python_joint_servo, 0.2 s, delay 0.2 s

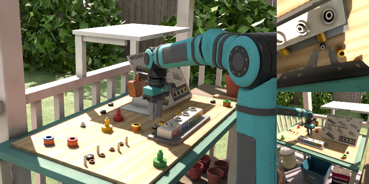R joints 9 2 102 0 76 -29, 666 -98 64, 0 0 -100, -34 94 1, 33. Base. Camera -384 609 517, 83 -49 -27, -51 -86 2
arm.servo_j([0.161, 0.039, 1.782, 0.004, 1.321, -0.508])
arm.gripper.move(0.033)
base.move(0.000, 0.000, 0.000)

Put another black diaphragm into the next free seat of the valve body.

arm.servo_j([0.163, 0.049, 1.825, 0.004, 1.269, -0.510])
